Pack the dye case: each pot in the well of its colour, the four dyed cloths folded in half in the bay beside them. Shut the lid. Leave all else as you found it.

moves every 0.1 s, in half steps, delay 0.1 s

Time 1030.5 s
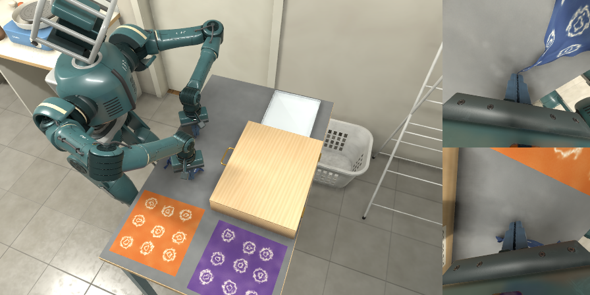C553 R460768423501600500402501478002e418674375 L462768478501600501403501478002e483696547

R500500487 L501500511
R500500487 L500500513
R500500487e491508489 L502500513
R498500487e490512486 L502500513
R497500489e492514487 L501500511
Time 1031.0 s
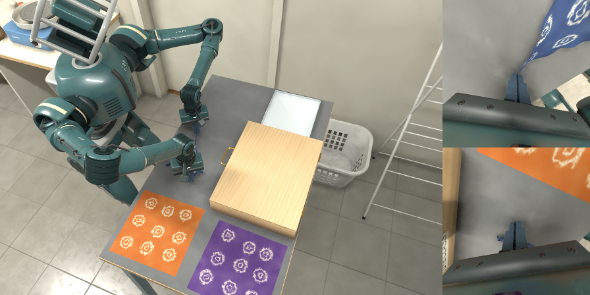C553 R459769420501600500402501478002e416674373 L462768481501600501403501478002e482696550

R500498492e493508489 L500500508
R500500494 L500500506
hold
hold
hold
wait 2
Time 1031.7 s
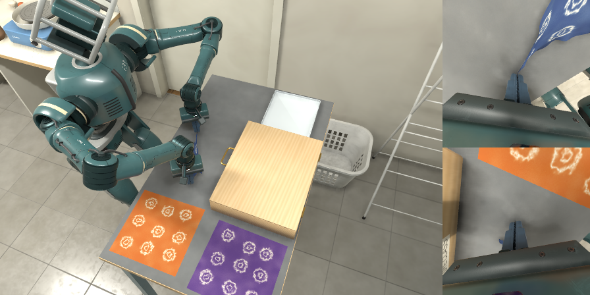C553 R459768419501600500402501478002e414676371 L462768482501600501403501478002e481696552

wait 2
L499500502
R499500496 L501500504
R500500492 L502500507
R499500489 L501500511
R499500489 L500500513
R497500489 L500500513
R499500489 L501500511
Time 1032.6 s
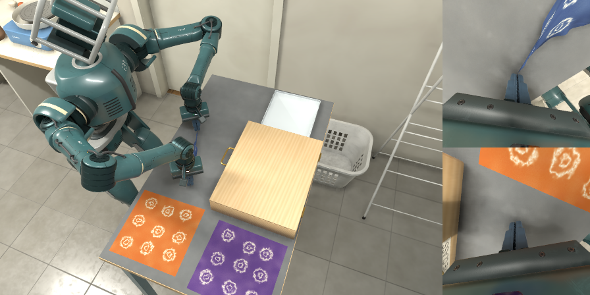C553 R459768417501600500402501478002e413676370 L462768484501600501403501478002e481696555

R499500489 L501500511
R500500492
R500500494 L501500504
hold
hold
